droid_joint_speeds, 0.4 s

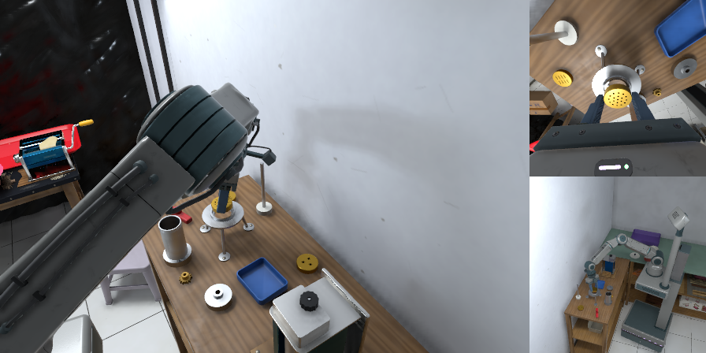R joints -17 61 48 76 -31 64 -97, 465 441 129, -23 8 -97, -33 -94 0, 50. Torso joints 545. Camera 335 -227 676, 28 76 -58, 93 -36 -4

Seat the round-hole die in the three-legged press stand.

[0.00, 0.11, 0.01, -0.09, 0.04, 0.03, -0.07, 0.63, 0.000]
